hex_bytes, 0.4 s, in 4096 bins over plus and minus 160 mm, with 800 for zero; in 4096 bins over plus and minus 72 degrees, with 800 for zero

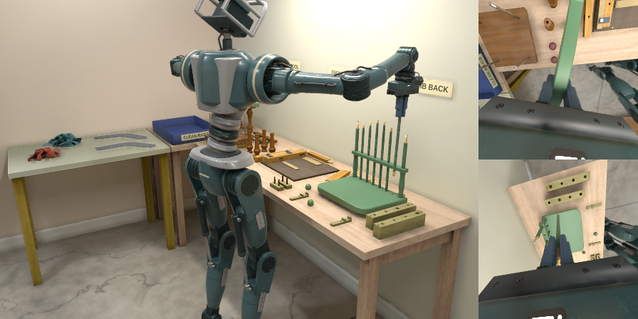R 583 358 1574, -2 100 1, -90 -1 -45, 8. L -58 421 2376, 1 100 0, 14 0 -99, 19. Base. Camera 765, -1 31 95, 100 3 0

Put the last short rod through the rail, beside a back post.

5005196A1800800800FF6800800800800800800FFC800800800
